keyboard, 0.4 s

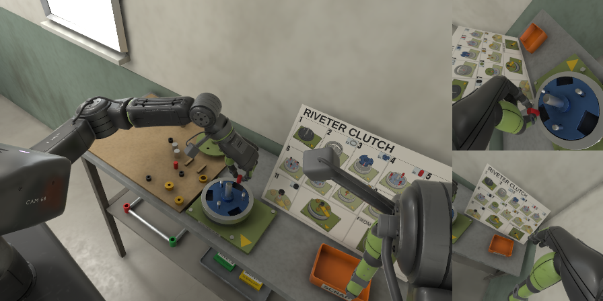R 213 355 183, 0 100 0, 67 0 74, 96, tips 15 -12 123, 21 106 124, 4 106 125, -13 107 122, -28 104 102. L 80 632 542, 6 99 16, -89 -1 45, 2, tips 15 -35 124, 16 -58 125, 7 -45 63, -10 -42 57, -22 -42 51. Base. Camera 736, 5 70 71, 100 -7 0

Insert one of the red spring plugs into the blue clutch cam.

R> a1 L> d6 f6 s8 e1 x2
